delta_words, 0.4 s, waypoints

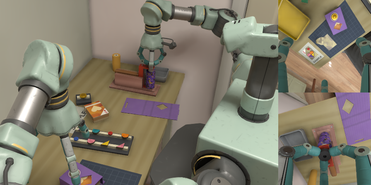R 62 626 1109, 0 100 0, -88 0 -47, 19, tips 0 -18 132, 15 9 132, -15 7 132. L -162 522 508, 0 100 0, 50 0 86, 142, tips 0 82 147, 71 -41 147, -71 -41 147. Base. Camera 744, 1 56 83, 100 -2 0

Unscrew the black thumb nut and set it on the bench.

R up 1 near 1 ccw 57 close 14t500505497i490493494m510496494 L right 0 tipaway 0 B500500500
